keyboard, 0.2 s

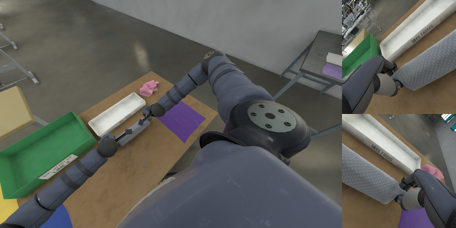R -148 646 398, -2 100 1, -71 -2 71, 0, tips 16 44 122, 21 58 126, 4 55 125, -13 50 122, -28 52 109. L -318 646 230, -2 100 2, 71 3 -71, 0, tips 17 -45 122, 22 -60 126, 4 -53 124, -12 -51 122, -28 -54 109. Base. Head -40 56. Camera 711, 0 83 56, 100 0 0

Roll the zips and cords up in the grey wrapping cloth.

-
